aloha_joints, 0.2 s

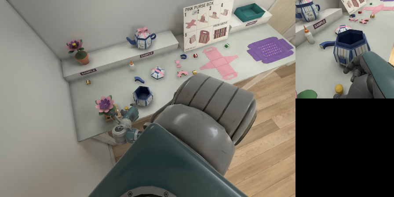R joints -15 9 -31 95 -55 -86 160, 370 -183 60, 68 -17 -71, -24 -97 0, 32, tips 15 14 125, 15 79 126, 6 44 74, -10 40 66, -21 39 59. Torso joints 905. Base. Head -50 65. Camera 89 -49 804, 27 -32 -91, -76 -64 0
[-0.256, 0.165, -0.546, 1.661, -0.966, -1.497, 2.799, 0.33, 0.015, 0.014, 0.125, 0.015, 0.079, 0.126, 0.006, 0.044, 0.074, -0.010, 0.040, 0.066, -0.021, 0.039, 0.059, 0.905, 0.000, 0.000, 0.000, -0.870, 1.134]

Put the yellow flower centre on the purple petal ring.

[-0.204, 0.146, -0.524, 1.560, -0.926, -1.458, 2.789, 0.21, 0.015, 0.022, 0.125, 0.015, 0.071, 0.126, 0.006, 0.044, 0.073, -0.010, 0.040, 0.066, -0.021, 0.039, 0.059, 0.905, 0.000, 0.000, 0.000, -0.869, 1.133]
